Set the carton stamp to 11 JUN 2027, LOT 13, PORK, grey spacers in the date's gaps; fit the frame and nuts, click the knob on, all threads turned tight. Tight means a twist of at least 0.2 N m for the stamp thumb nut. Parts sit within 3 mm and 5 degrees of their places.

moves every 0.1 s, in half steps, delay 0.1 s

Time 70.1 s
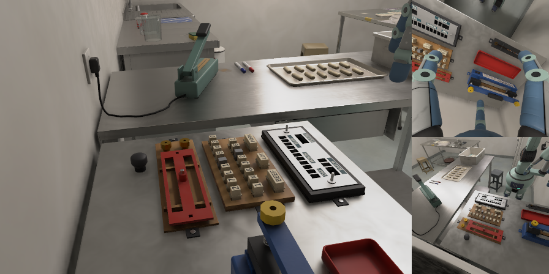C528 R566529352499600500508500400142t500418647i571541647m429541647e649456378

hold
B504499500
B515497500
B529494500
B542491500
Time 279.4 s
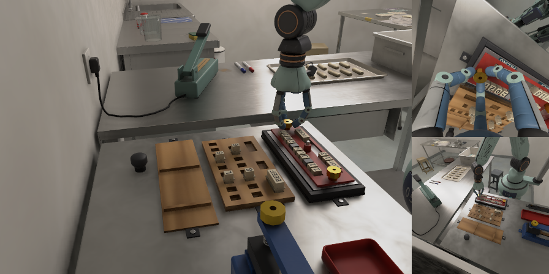C528 R547594449500600500509500400022t500480647i517509647m484510647e589463414

R500500500500618500500t500510495i485494492m513491492
R500500500500618500500t500511495i484494492m514491492
R500498500500618500500m515491491
R500498500500618500500
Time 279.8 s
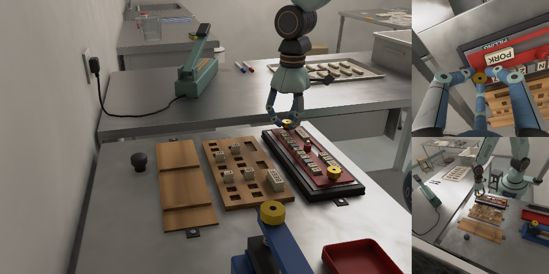C528 R547594448500600500429500430020t500481646i516508646m485509646e588463414

R500498500501616498500i484494492m514490491
R500498500499618497500
R500498500500618500500
R500498500500618500500
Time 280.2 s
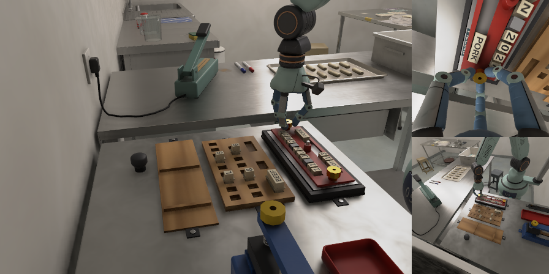C528 R547594449500600500401500511020t500481646i516508646m485509646e588463414

R501498498500618500500
R501498498500618500500
R501498498500618500500
R500498500500618500500
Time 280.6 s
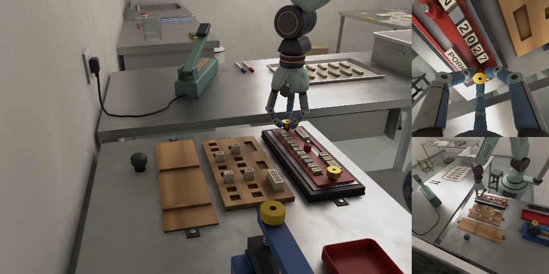C528 R547594449500600500446500584020t500482646i516509646m484509646e588463414

R500498500500618500500
R501498498500618500500
R499498497500618500500
R499498497501618498500
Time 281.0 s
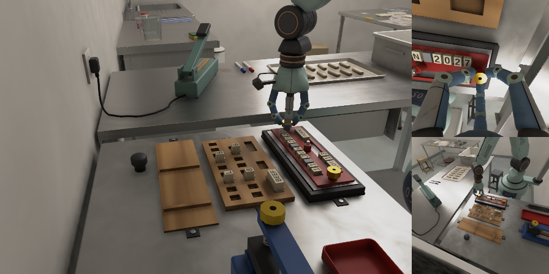C528 R547594449500600500531500595020t500482646i516509646m484509646e588463414

R499498497499616497500
R501498498500618500500
R501498498500618500500i483494492m515489491
R499498497500616500500
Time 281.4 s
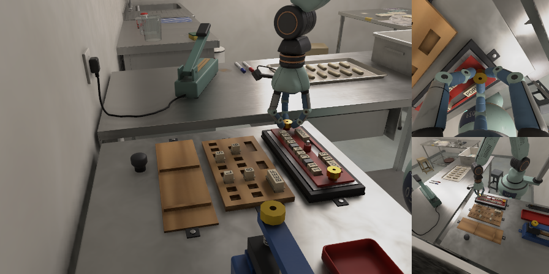C528 R547594449500600500593500536020t500482646i516509646m485510646e588463414

R498498499500616500500
R498498499501612498500
R498498499501570498500
R498498499500526500500
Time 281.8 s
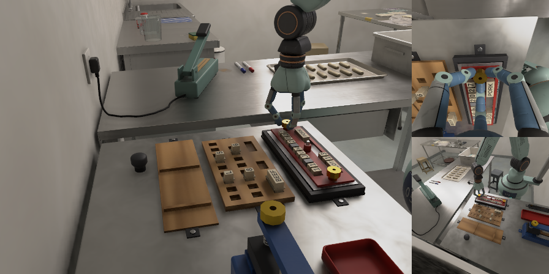C528 R547594449500600500589500455020t500482646i516510646m485509646e588463414

hold
hold
R498496499500496500500t500505498i491497496m508495496
R498494499500486500500t500501500i499500500m501500500
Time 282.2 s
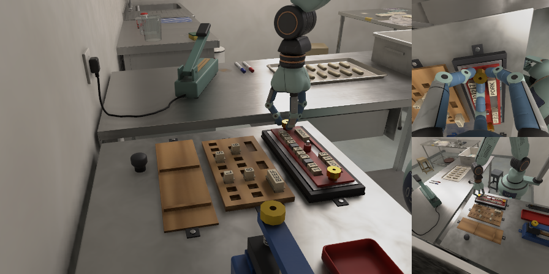C528 R547594449500600500588500453020t500482646i516510646m485509646e588463414

R498494499500448500500t500498500i502501500m498501500
R498494499499408502500t500496500i503502500m497502500
R501496498499390502500i503501499m497502499
R500498500500388500500
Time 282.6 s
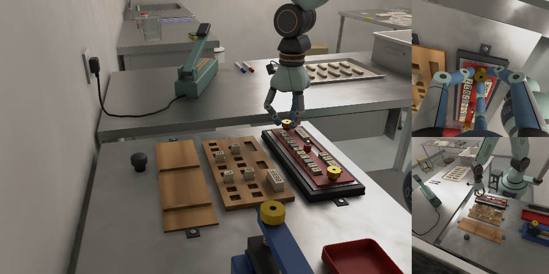C528 R547593448500600500600500509028t500478646i519512646m482511646e589462414

R500500500500388500500t500499500m498501500
R500500500499388502500t500498500i501501500m498501500
R500500500499388502500i501501501m498501501
R500500500500386500500
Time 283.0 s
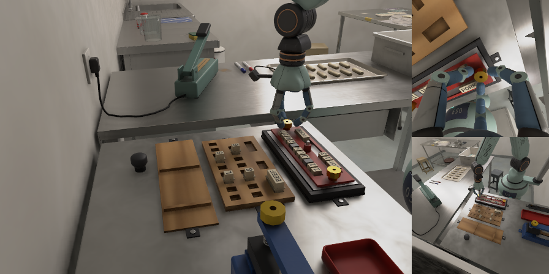C528 R547593448500600500568500574031t500476646i520512646m480512646e589462414

R500500500500386500500
R500500500499386502500i501500500
R500500500499386502500
R502500501500388500500
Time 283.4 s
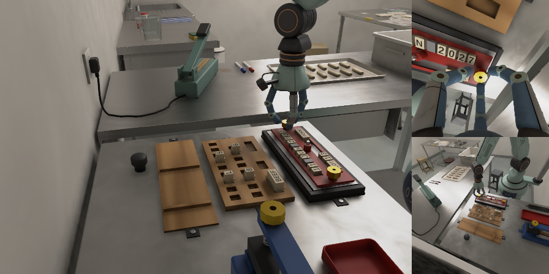C528 R547593448500600500489500599033t500476646i521513647m479513647e589462414

R500500500500388500500
R500500500500386500500
R500500500500388500500
R500500500500388500500
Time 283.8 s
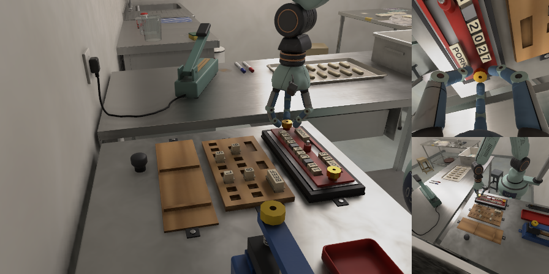C528 R547593449500600500418500557034t500476646i522513647m479513647e589462414

R500500500499388502500
R500500500499388502500
R500500500500388500500
R500502500500388500500
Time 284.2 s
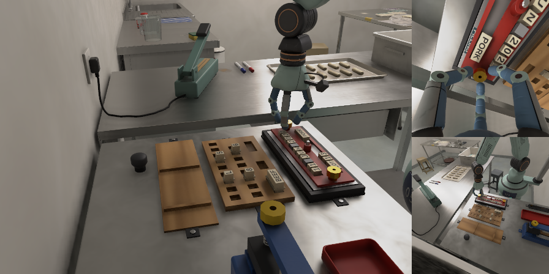C528 R547593449499600500403499476034t500476646i522513647m479513647e589462414

R500504500500388500500
R500506500500386500500
R500504500500388500500
R500502500500396500500
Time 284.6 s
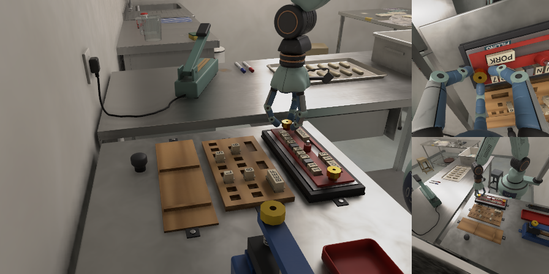C528 R547594449500600500454500411034t500476646i522513646m479513647e588463414

R500500500500434500500
hold
hold
hold
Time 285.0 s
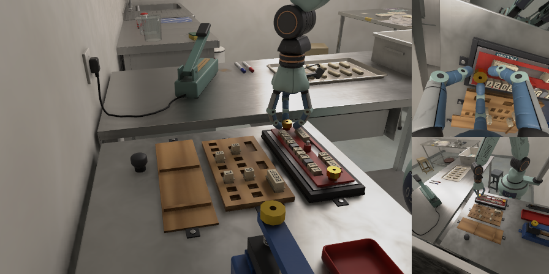C528 R547594449500600500492500400033t500476646i521513646m479513647e588463414

Rt500504501i497498501m504497500
hold
Rt500505500i496498500m505497500
Rt500505500i495497500m504497500
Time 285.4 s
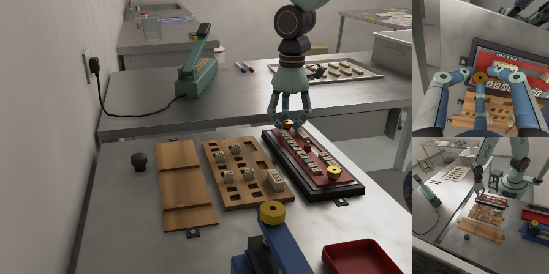C528 R547594449500600500491500400027t500479647i519511647m482511647e588463414

Rt500506498i493496497m507496497
Rt500512494i487492492m514492492
Rt500512493i486491491m515492491
Rt500510495i488493493m512493493
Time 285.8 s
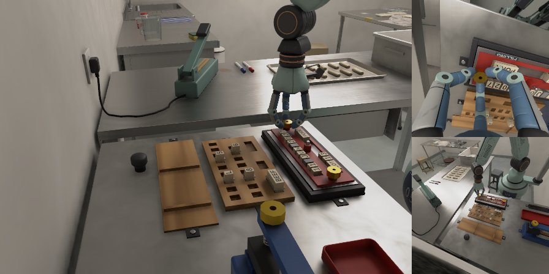C528 R547594449500600500491500400020t500482646i516509646m484509646e588463414

R501498498500524500500t500510495i487493493m512493493
R500498500500566500500t500513494i485491491m515492491
R500498500500598500500t500514494i484491491m516491491
R500498500500608500500t500516492i481489489m518490489
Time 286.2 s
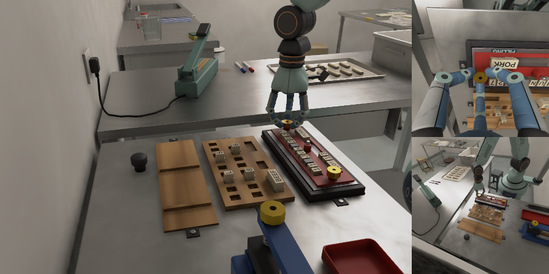C528 R547594449500600500460500408020t500481646i516509646m485509646e588463414

R500498500500608500500t500518491i478488487m521488487
R501498498500608500500t500520490i477487485m522487486
R501496498500608500500t500519490
R501496498501610498500i478487486m522488486
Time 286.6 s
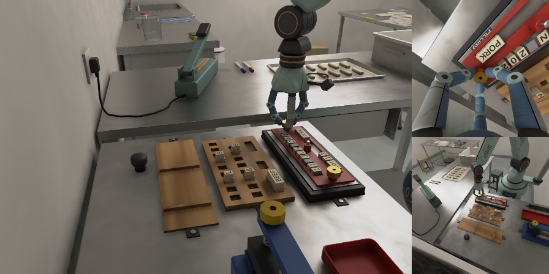C528 R547594449500600500406500467019t500482646i515509646m485508646e588463414

R500498500501610498500
R498498499500610500500
R499496497500608500500
R499496497500608500500m521489487
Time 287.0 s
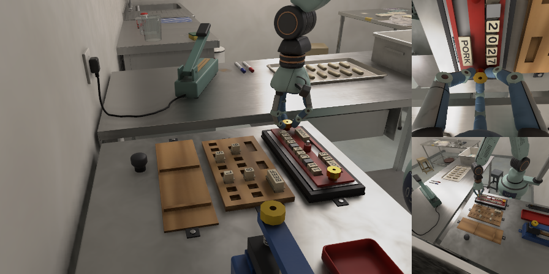C528 R547594449500600500412500547019t500482646i515509646m485508646e588463414

R498498499500608500500
R498498499500610500500
R498496499500610500500
R498496499500610500500
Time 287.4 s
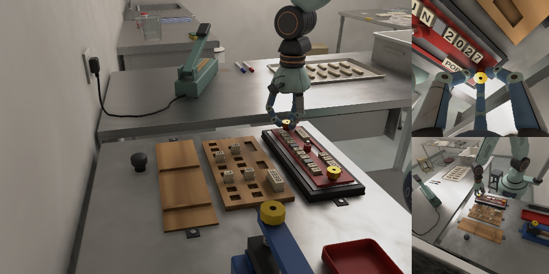C528 R547594449500600500483500599020t500482646i517508646m486510646e588463414

R497496501500586500500t500518491i477490486m519486487
R500498500500542500500i476493487m517482487
Rt500514493i478498489m513481489
R500496500t500515492i476498488m514478488
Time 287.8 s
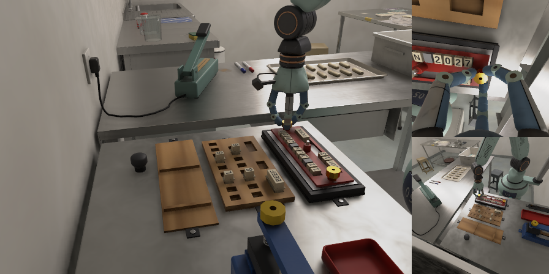C528 R547594449500600500522500598019t500483645i517504645m488514645e588463414

Ri475499488
R500498500500522500500m513477487
R500498500501560498500i476500489m513477488
R500496500501564498500
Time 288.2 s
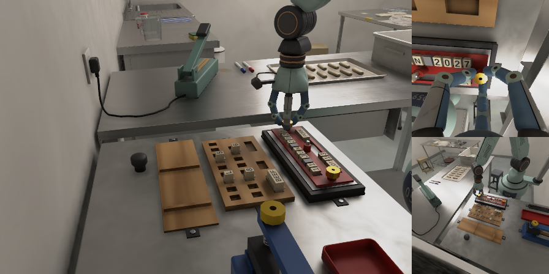C528 R547594449500600500533500594019t500483645i516505645m487513646e588463415

R500496500500534500500t500514493i476501489m513477488
Ri476502489m512475487
hold
Ri476504489m511474487
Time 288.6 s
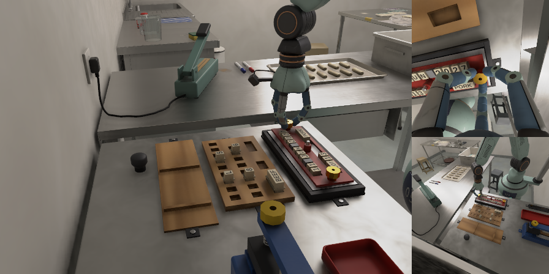C528 R547594449500600500553500585019t500483645i516505645m487514646e588463414

Ri476505489
Rt501513493
R501496498t501513493i477505490
hold
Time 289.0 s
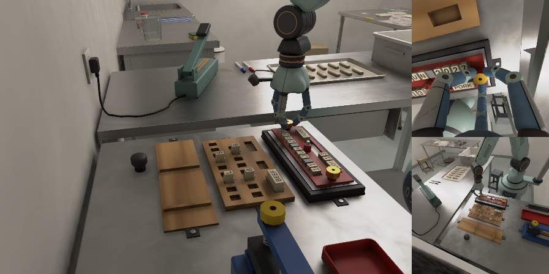C528 R547594449500600500553500585019t500483645i516505645m486513646e588463414

R501496498
Rt501514493i476504489m513474486
hold
R501496498500510500500
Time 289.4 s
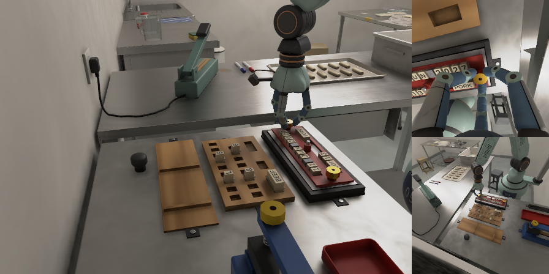C528 R547594449500600500553500585019t500483645i516505645m485513646e588463414

R501496498500542500500
R501496498500570500500
R501498498500554500500
hold
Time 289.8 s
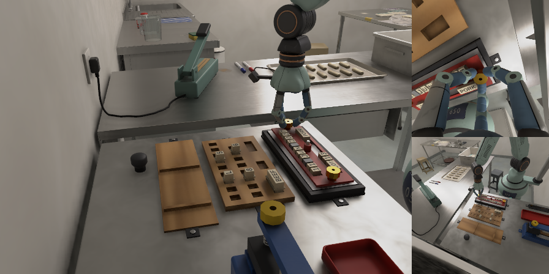C528 R547594449500600500576500564019t500484645i516505645m485513646e588463414

hold
hold
Rt500507497i487502495m508487494
R501496498t500501500i499500500m501500500
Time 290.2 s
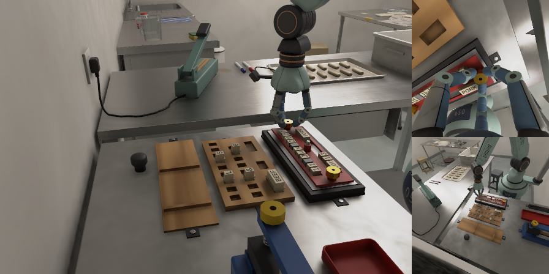C528 R547594449500600500579500562019t500483645i516504645m485513646e588463414

Rt500498500i502501500m498501500
Rt500496500i503503500m496501500
Rt500489500i508508500m490502500
Rt500486501i512512500m486503500
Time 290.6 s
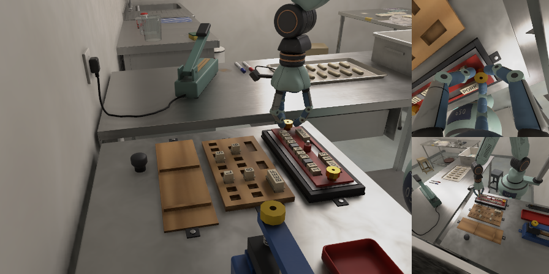C528 R547593449500600500579500561029t500478646i521507646m481516647e589463414

Ri509510501m490502500
Ri504506501
Rm499499500
hold
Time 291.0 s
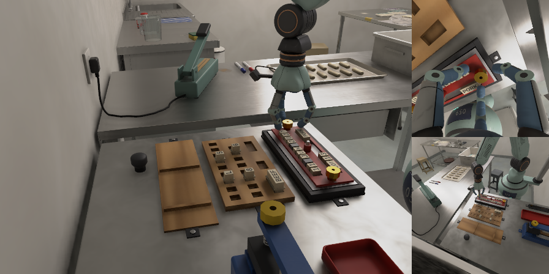C528 R547593449500600500579500561050t500467647i529516647m472518647e589463414

hold
R500498500
R500496500
R500490500
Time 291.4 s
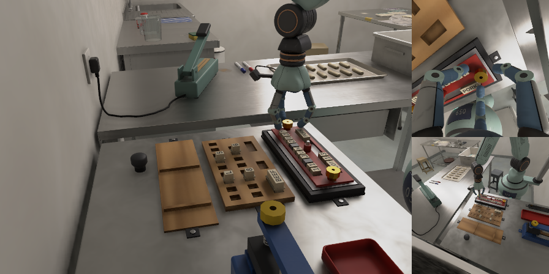C528 R547593449500600500579500561050t500467647i529517647m472516647e589463414

R500484500
R500476500
R492474497500498500500
R482482495500492500500
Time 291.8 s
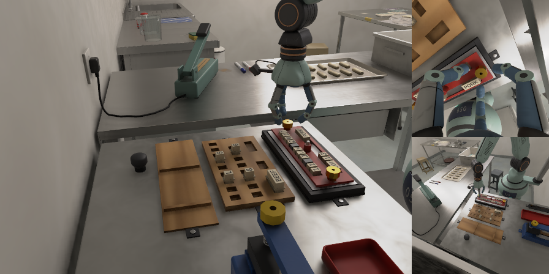C528 R547589448500600500579500561050t500467647i529517647m472516647e591461413

R461492486500478500500
R434496477500464500500
R409498470500452500500
R391500462500440500500
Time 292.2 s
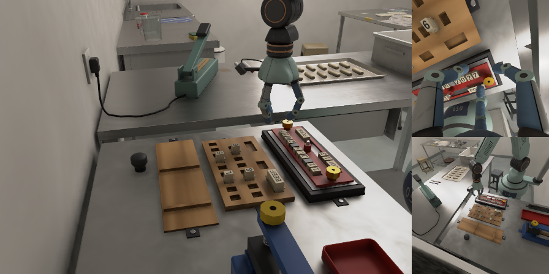C528 R536587445500600500566500576050t500467647i529517647m472516647e588462411

R383502459500436500500
R379500457499434502500
R380500459499434502500
R380500459499436502500
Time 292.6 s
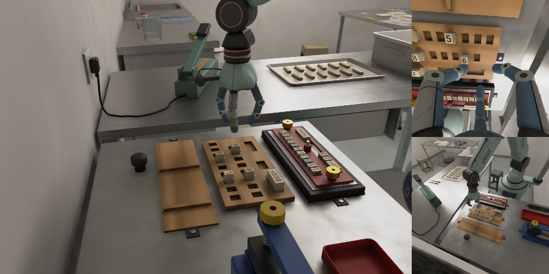C528 R510587436501600500523499597050t500467647i529517647m472516647e575470410

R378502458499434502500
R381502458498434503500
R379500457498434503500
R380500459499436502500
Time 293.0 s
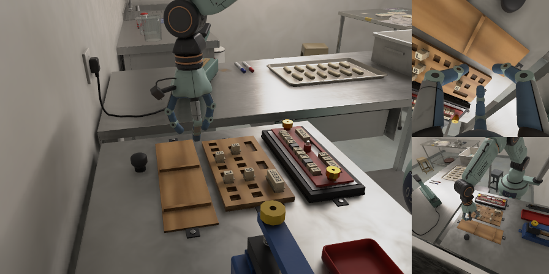C528 R484587427501600500473500596050t500467647i529517647m472516647e561483408

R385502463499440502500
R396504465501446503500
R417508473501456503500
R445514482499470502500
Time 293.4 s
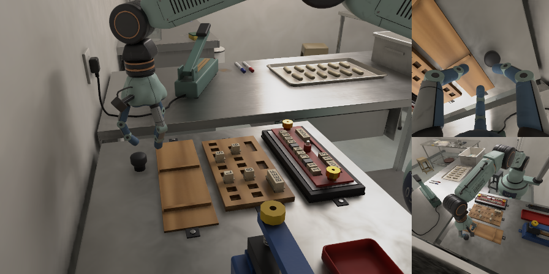C528 R459588418501600501432500574050t500467647i529517647m472516647e543513405

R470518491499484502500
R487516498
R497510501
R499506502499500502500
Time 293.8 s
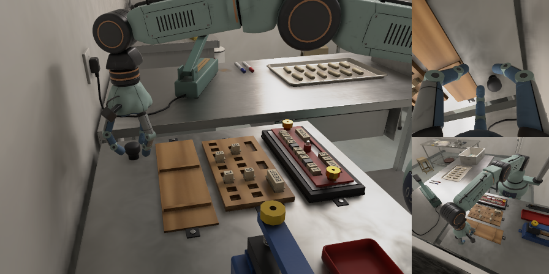C528 R455591417501600500427500568050t500467647i529517647m472516647e540523404

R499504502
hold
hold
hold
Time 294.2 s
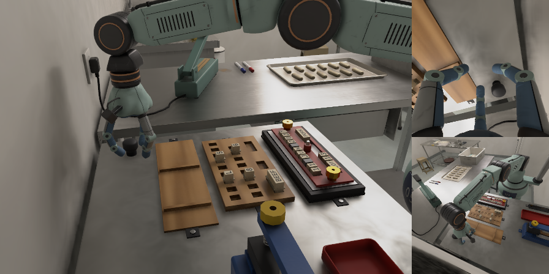C528 R455592417500600500427500568050t500467647i529517647m472516647e540523405

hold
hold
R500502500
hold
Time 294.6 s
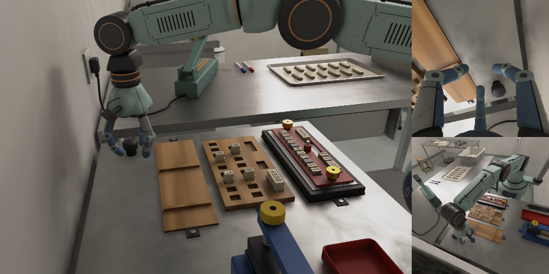C528 R455592417500600500427500568050t500467647i529517647m472516647e540523405

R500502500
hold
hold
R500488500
